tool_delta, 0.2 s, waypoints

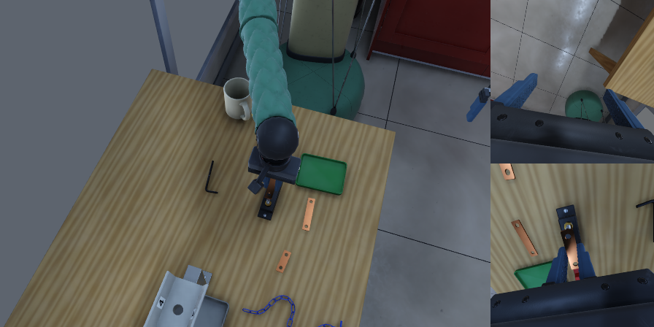R 66 941 477, 1 100 1, -95 0 31, 17. L 577 802 574, 0 100 0, -99 0 14, 110. Camera 1019, 0 87 49, 100 0 0

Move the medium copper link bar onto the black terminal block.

R503501509500501500484 L500500500500500500500
